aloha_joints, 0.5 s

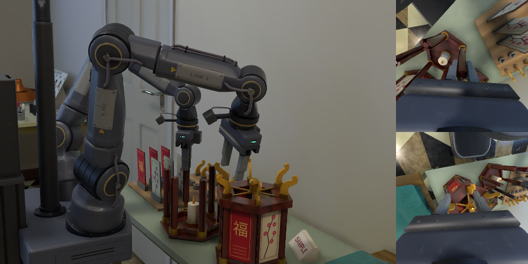R joints -18 -1 -51 93 -3 86 -32, 322 -408 292, 1 29 -96, 1 96 29, 56. L joints -36 35 2 97 -19 62 9, 398 -21 185, 0 0 -100, 65 76 0, 21. Torso joints 447. Base. Camera -312 -1381 642, 47 85 -22, 88 -48 2
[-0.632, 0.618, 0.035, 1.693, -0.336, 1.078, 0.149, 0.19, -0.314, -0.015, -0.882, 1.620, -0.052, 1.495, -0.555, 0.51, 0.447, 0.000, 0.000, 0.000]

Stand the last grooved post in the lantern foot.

[-0.624, 0.630, 0.031, 1.707, -0.341, 1.050, 0.149, 0.00, -0.314, -0.015, -0.882, 1.620, -0.051, 1.495, -0.556, 0.51, 0.447, 0.000, 0.000, 0.000]
